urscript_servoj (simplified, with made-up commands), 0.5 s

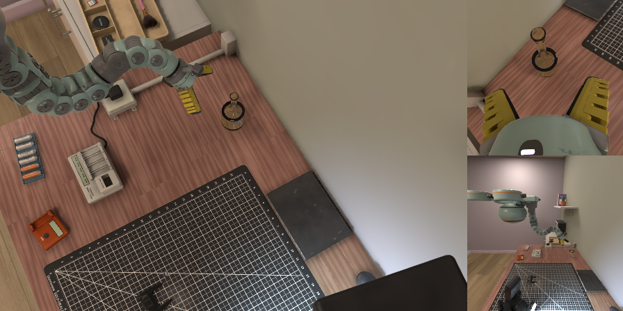R joints -15 4 4 27 -23 -29 -138, 672 -23 981, 57 -36 -74, -53 -85 0, 87. Torso joints 757. Camera 507 -674 2144, 15 36 -92, 95 -32 3
servoj([-0.2667, 0.0618, 0.0615, 0.4710, -0.4014, -0.5130, -2.4056])
rq_move(0)
set_torso([0.757])

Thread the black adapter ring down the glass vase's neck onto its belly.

servoj([-0.2851, 0.0553, 0.0603, 0.4844, -0.4159, -0.5286, -2.4045])
